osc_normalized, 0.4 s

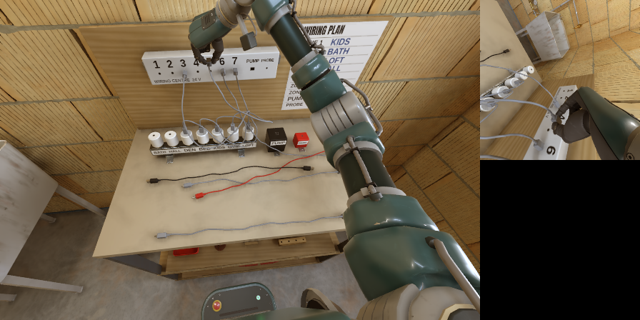R 686 -5 343, 52 0 -85, 0 100 0, 3, tips 15 34 124, 16 58 125, 6 45 64, -10 43 57, -22 42 52. Base. Head -9 52. Camera 129 -13 584, 60 -9 -79, -15 -99 0

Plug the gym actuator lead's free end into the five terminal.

[0.137, 0.001, -0.079, -0.005, 0.001, 0.006, 1.00, 0.004, -0.008, 0.002, 0.001, 0.011, 0.004, 0.000, 0.000, -0.007, 0.000, 0.000, 0.000, 0.000, 0.000, 0.000, 0.000, 0.000, 0.000, 0.000, 0.000]
